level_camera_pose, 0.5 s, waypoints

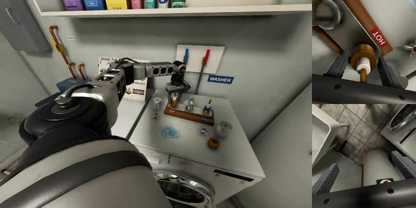R 439 56 -155, 0 100 0, -58 0 82, 110. L 117 391 542, 0 100 0, -95 0 -31, 58. Base. Head 55 38. Camera 475, 0 61 79, 100 0 0
R610514211500600500442500582110 L529598386500600500405500469058 B500500500 E500500

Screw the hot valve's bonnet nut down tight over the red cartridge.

L529598386500600500478500402058
